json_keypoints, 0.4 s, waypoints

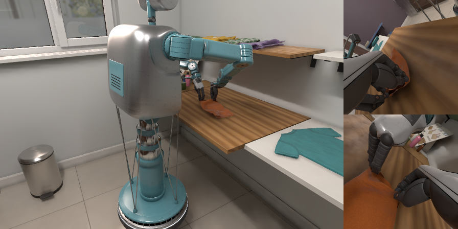R 504 -18 818, 1 2 -100, 38 93 3, 0, tips 17 42 122, 21 55 124, 5 52 123. L 427 32 824, 10 -13 -99, 34 93 -9, 0, tips 12 -49 122, 22 -47 124, 4 -49 126. Base. Camera -500 -982 1328, 51 75 -41, 82 -57 -2
{"right": {"points": [502.0, -20.7, 938.0, 499.8, -27.0, 817.7, 507.3, -8.5, 818.3], "thumb": [16.5, 42.4, 122.3], "index": [20.9, 54.6, 124.3], "middle": [4.8, 52.2, 123.2]}, "left": {"points": [414.7, 48.2, 942.0, 430.2, 41.7, 822.7, 423.3, 23.0, 824.5], "thumb": [11.7, -49.2, 122.0], "index": [22.1, -46.6, 124.5], "middle": [3.8, -49.3, 125.7]}, "base": [0.0, 0.0, 0.000]}

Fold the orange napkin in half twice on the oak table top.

{"right": {"points": [501.7, -21.7, 942.1, 499.5, -27.1, 821.9, 507.0, -8.5, 822.5], "thumb": [20.3, 73.0, 105.3], "index": [19.9, 33.2, 113.8], "middle": [4.8, 44.4, 118.8]}, "left": {"points": [414.4, 47.1, 945.1, 429.8, 40.5, 825.9, 422.6, 21.9, 827.6], "thumb": [20.6, -79.1, 103.4], "index": [17.8, -24.0, 111.6], "middle": [5.2, -33.8, 117.2]}}
